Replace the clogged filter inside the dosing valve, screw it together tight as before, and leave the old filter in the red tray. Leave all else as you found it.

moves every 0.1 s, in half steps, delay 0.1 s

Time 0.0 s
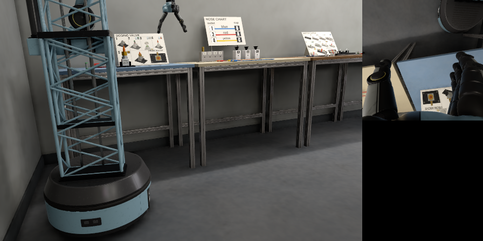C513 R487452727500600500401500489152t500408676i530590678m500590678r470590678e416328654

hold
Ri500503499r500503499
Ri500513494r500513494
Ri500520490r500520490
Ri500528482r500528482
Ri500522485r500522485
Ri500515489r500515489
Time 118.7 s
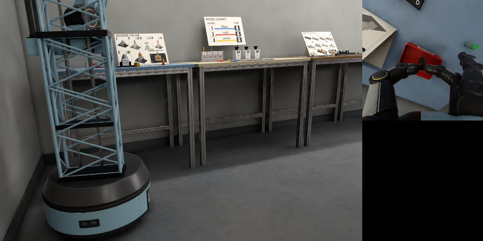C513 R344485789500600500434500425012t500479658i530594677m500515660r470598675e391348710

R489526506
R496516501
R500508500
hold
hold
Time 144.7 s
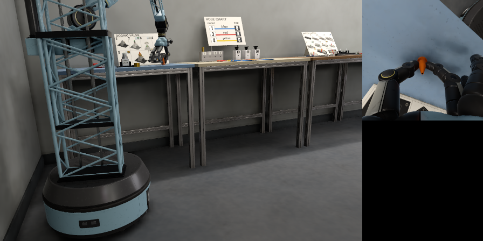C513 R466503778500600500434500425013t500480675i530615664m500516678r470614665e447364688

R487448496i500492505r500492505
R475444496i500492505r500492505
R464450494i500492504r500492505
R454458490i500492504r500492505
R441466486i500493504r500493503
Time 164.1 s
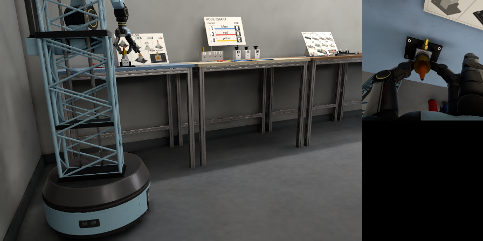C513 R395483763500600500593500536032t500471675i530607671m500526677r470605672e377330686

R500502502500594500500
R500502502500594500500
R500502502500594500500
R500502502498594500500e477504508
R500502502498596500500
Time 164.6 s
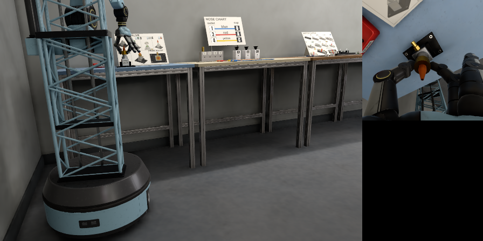C513 R395483763500600501592501460032t500471675i530607671m500526677r470605672e371330687

R500502502500598500500
R500502502500598498500
R500502502498598500500
R500502502498598500500
R500502500500590500500t500527490m500456478
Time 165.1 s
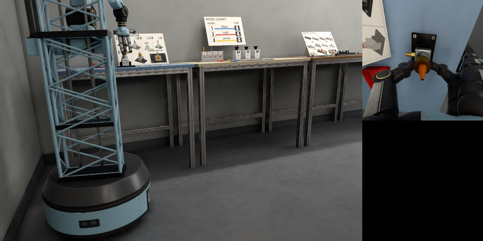C513 R395483763500600500528500404032t500471675i530607671m500526677r470605672e364331689

R500502500500576498500
R500502500500546500500
R502502500500518500500
R502502500
R500502500
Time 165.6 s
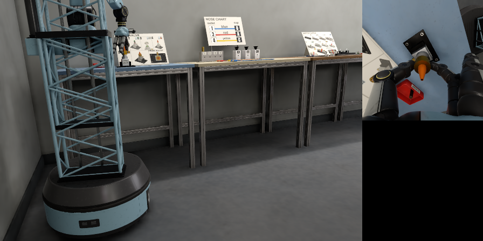C513 R395483763500600501473501404032t500471675i530607671m500526677r470605672e358332690

Rt500524492m500462482
Rt500510497m500483494r500501499
Rt500499500i500501500m500500501r500501500
R502502502498498500500m500501500
Rt500499500r500502499e489504508
R500502502500496500500
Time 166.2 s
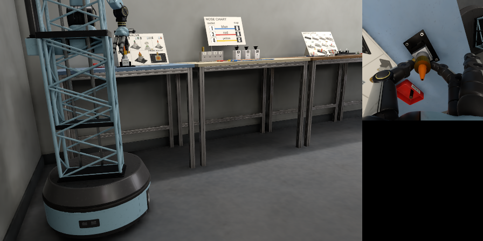C513 R395483764500600500474500403037t500469675i530607671m500529678r470605672e357332691

R500502500500492500500t500498500m500501500
R500500500500476500500t500496500i500499501m500503500r500501500
R500500502500458500500t500495500
R500498500502434500500t500498500i500500501
R500498500502414500500i500505496r500506496
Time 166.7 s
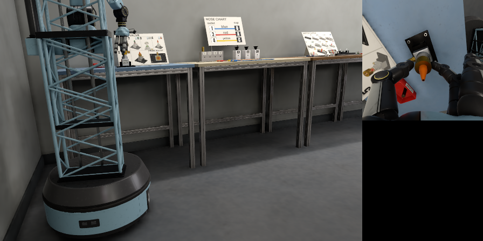C513 R395483764500600500504500400043t500465675i530607671m500532678r470605672e360332691

R500498500500404500500i500507495m500501500r500512492
R498500500500402500500t500500501i500515489m500501500r500509494
R500500500500402500500r500512490
R502500500500402500500t500499500i500509493m500501500r500509492
R500500500500402500500i500505496r500508493
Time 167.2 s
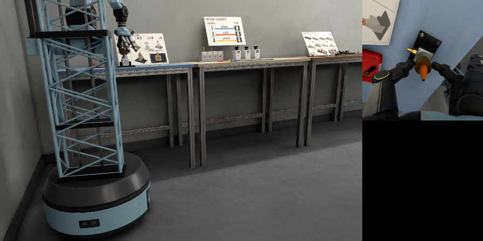C513 R395483764500600500580500439045t500465676i530618663m500533678r470619662e367330689

R498500500502402500500i500505496r500506495
R500498498502404502500
R502498498500406500500i500505496
R502500500500406500500
R498500500500406500500
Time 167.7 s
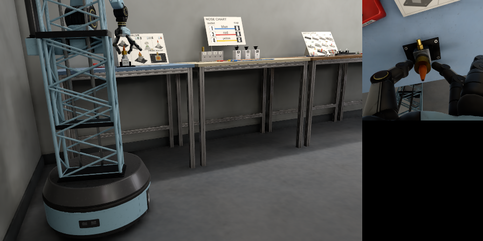C513 R395483764500600500599500514046t500464675i530623659m500533678r470625657e373330687

R500500498500406500500
R502500498500406500500
R500500500500406500500
R500500500500406500500e535500492
R500500500500406500500
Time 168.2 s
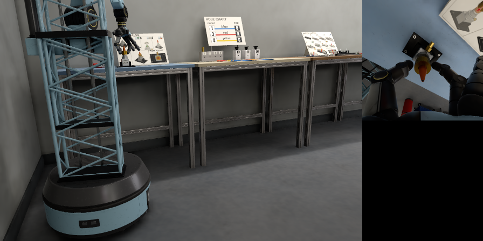C513 R395483764501600500547500588046t500464675i530625657m500533678r470625657e381330685

R502500500500406502500
R502500500500406502500
R502500500500404500500
R500500500500402500500
R500500500500402500500
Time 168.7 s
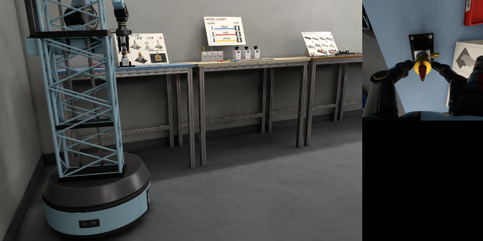C513 R395483764500600500471500596046t500464675i530625657m500533678r470625657e388330684

R502500500502402500500
R502500500502402500500
R500500500500402500500
R498500500500402500500
R500500500500402500500
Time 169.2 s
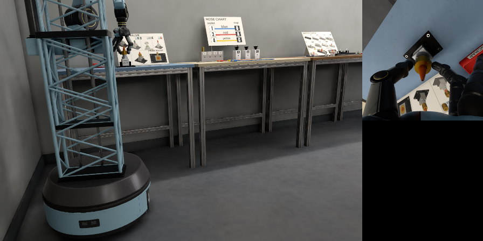C513 R395484764500600500407500537046t500464675i530625657m500533678r470625657e396331683

R500498500500402500500
R500500502500402500500e546512494
R500500502500402500500
R502500500502400500500
R500500498502398500500
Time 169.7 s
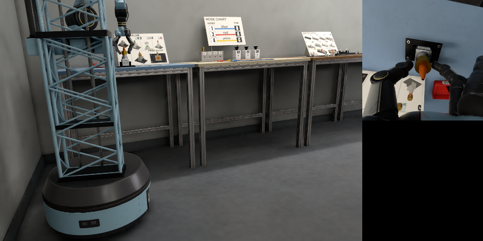C513 R395483764500600500413500450046t500464675i530625657m500533678r470625657e406334681

R498500500500398500500
R498500500500398500500
R500502500500400500500e560526496
R500502500500410500500e566532495
R500500502500428500500
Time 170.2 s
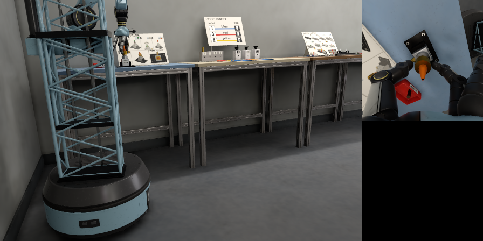C513 R395483764500600500487500401046t500464675i530625657m500533678r470625657e419339679

R498500500500458500500
R498500498
hold
hold
hold
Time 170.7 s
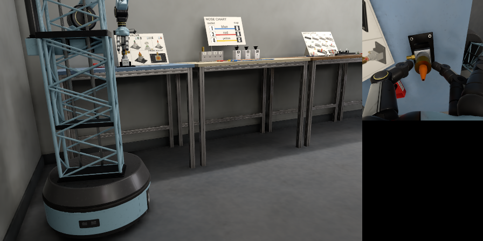C513 R395484764500600500514500401046t500464675i530625657m500533678r470625657e426342679

Rt500501500m500499500
Rt500504500m500496500
hold
R500500500500502500500t500504500m500496500
Rt500504500m500501500
R500500500500502500500t500504500m500501500
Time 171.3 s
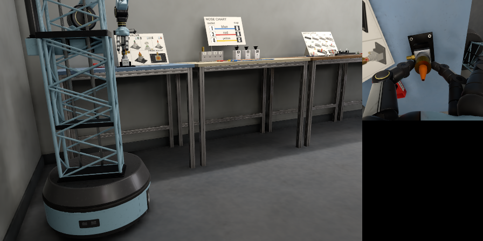C513 R395484764500600500512500401039t500468675i530625657m500530678r470625657e426342679

R500498500500506500500t500504500
R500498500500516500500t500504499i500499501m500492498r500499501
R500500500500534500500t500514495i500495504m500475492r500496503
R500500500500554500500t500525490i500493506m500461483r500493506
R500500500500576500500t500527489i500493506m500458481r500493506
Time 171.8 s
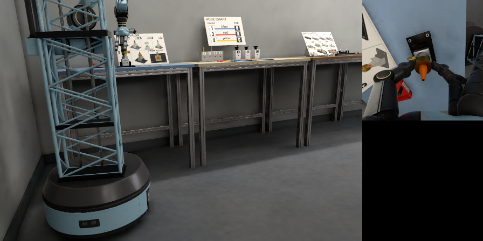C513 R395484764500600500489500401033t500472675i530621660m500528677r470621660e422340679

R500498500500592500500t500528489i500492506m500458481r500492506
R500498500500600500500i500492506r500492506
R500498500500602500500i500492506r500492506
R500498500500602500500i500492505r500492505
R500498500500602500500i500492505r500492505
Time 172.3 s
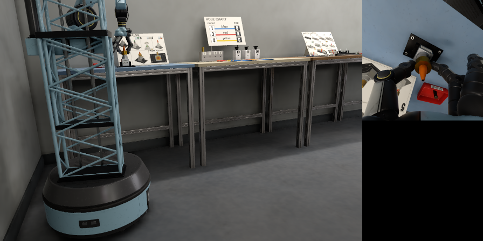C513 R395484764500600500421500438032t500472675i530611668m500528677r470611668e412336680

R498498500500602500500
R498498500500600500500i500493504r500493504
R498498500500600500500
R498498500500600500500e468492505
R498500500500598500500i500497501r500496502
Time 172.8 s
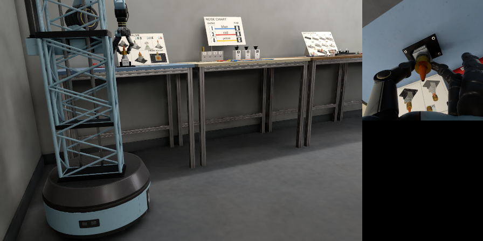C513 R395484763500600500406500534032t500472675i530600674m500527677r470601674e398332682

R498500500500596500500
R498498502498596500500i500497501
R498500502498596500500i500496501r500498501
R498500502500598500500
R498500500500598500500
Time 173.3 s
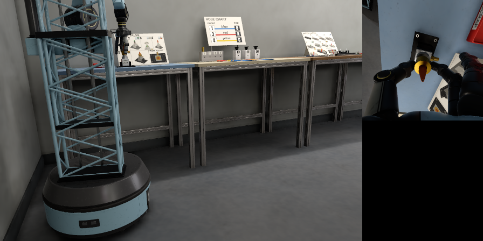C513 R395484763500600500466500594032t500472675i530595676m500527677r470597676e390331684

R500500502500598500500
R500500502500596500500
R500500502500596500500
R500500502500596500500
R500500502500598500500
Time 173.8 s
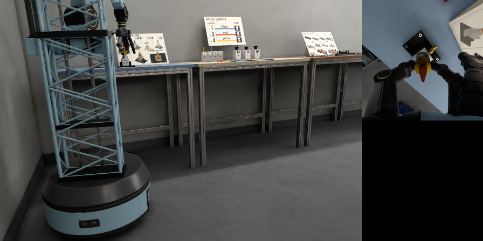C513 R395484763500600500551500586032t500472675i530594676m500527677r470597676e382330685

R500500502500598500500
R500500502498596500500e479500506
R500500502498596500500
R500500502500596500500
R500500502500598500500
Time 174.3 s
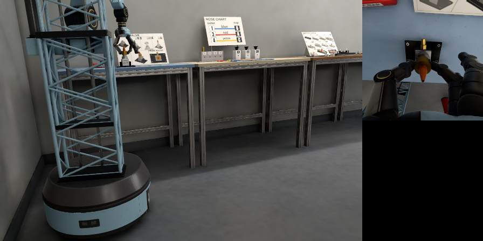C513 R395484764500600500599500515032t500472675i530594676m500527677r470597676e375330687

R500500502500598500500
R500500502498596500500
R500500502498596500500
R500500502500596500500
R500500502500598500500
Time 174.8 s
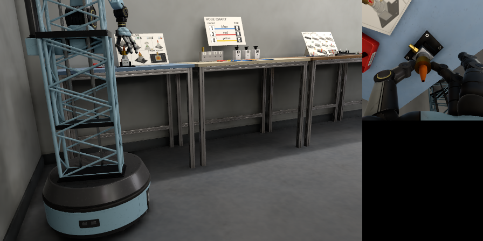C513 R395484764500600500575500434032t500472675i530594676m500528677r470597676e367331689

R500500502500598500500
R500500502498596500500e475504506
R500500500500594500500
R500500500500586500500
R500500500500574500500
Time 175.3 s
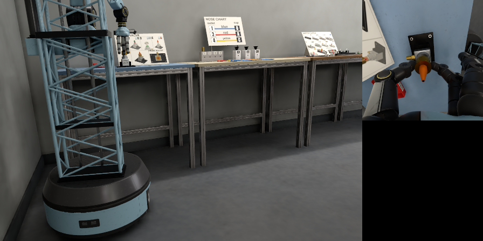C513 R395484764500600500499500400032t500472675i530594676m500528677r470597676e360332691

R500500500500546500500
hold
hold
hold
Rt500515495m500475492
Rt500501500m500497500
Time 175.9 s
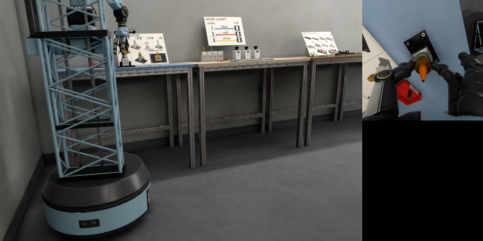C513 R395484764500600500479500402033t500472675i530594676m500528678r470597676e357332691

R500500500500498500500t500499500m500500501
Rm500500499
R500502500500496500500t500500499m500500499
R500502500500490500500t500499499m500500499
R500500500500474500500t500496500i500502499m500503500r500502499
R500500500500454500500t500495500m500503500
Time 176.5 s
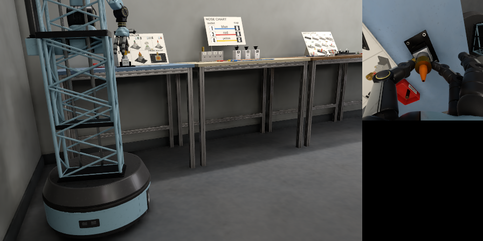C513 R395484764500600500484500401038t500470675i530594676m500531678r470597676e358332691

R500500500500430500500t500496500
R500500500500412500500t500498500i500509496m500501500r500508495
R500498500502402500500i500518490r500516491
R500498500502400502500t500499501i500517490r500516490
R500498498500402502500i500515490r500515490
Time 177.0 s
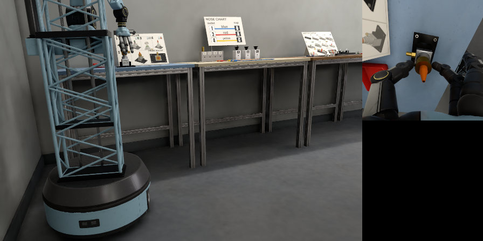C513 R395484764500600500553500415044t500466675i530607670m500533678r470610669e364331690

R500500500500402500500i500511492r500506495
R500500500500402500500i500509494r500507494
R500500498502400500500i500507495
R500500498502400500500i500504497r500505496e537496490
R500500498500402500500i500502498
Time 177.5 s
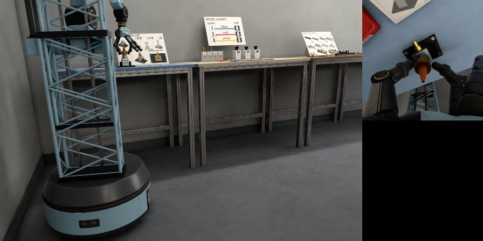C513 R395484764500600501600500498046t500465676i530624658m500533678r470616664e373330687

R500498500500402500500r500505496
R500500500500402500500r500505496
R500498498500404500500i500503497r500505496
R502500500500406500500
R500500500500406500500
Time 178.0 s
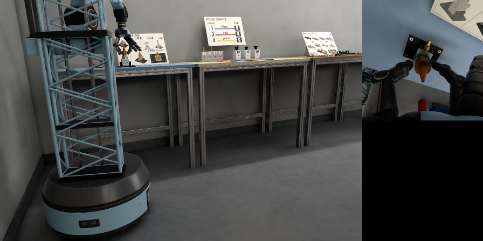C513 R395484764501600500571499570046t500465676i530622659m500533678r470623659e379330686

R500500500500406500500
R500500500500406502500
R502500500500404502500
R502500500500402500500
R500500498500402500500
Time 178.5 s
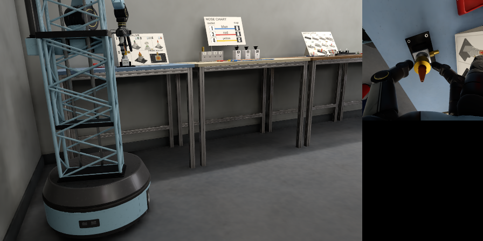C513 R395484764500600500492500600046t500465676i530623659m500533678r470625657e387330685

R500500500500402500500e537504494
R502500500500400500500
R502500500502400500500
R500500500502402500500
R500500500500402500500
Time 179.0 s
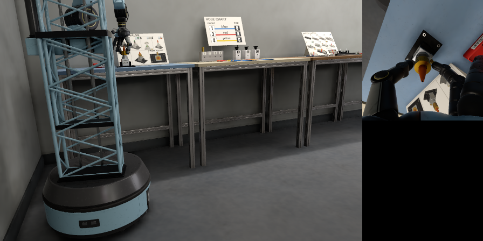C513 R395484763500600501412500548046t500465676i530623659m500533678r470625657e397332683

R500500502500402500500
R500500502500402500500
R500500500500402500500
R500500500500400500500e547514492
R500500500500398500500
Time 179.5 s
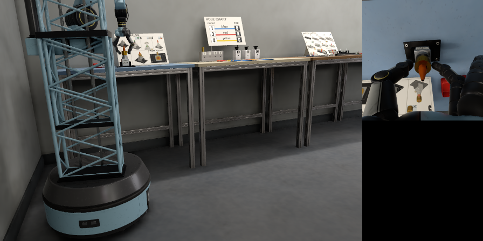C513 R395484764500600500408500461046t500465676i530623659m500533678r470625657e407334681

R500500500502398500500
R498500500502398500500
R498500500500396500500
R500500500500396500500
R500502500500406500500
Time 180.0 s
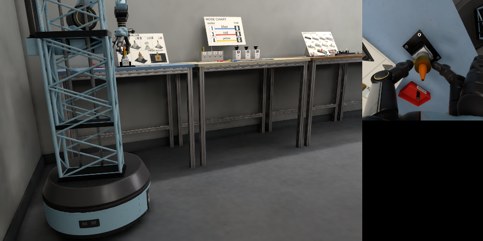C513 R395484764500600500478500403046t500465676i530623659m500533678r470625657e420340680

R500502500500420500500e558530496
R500500500500446500500e552528495
R502500500500476500500
hold
hold
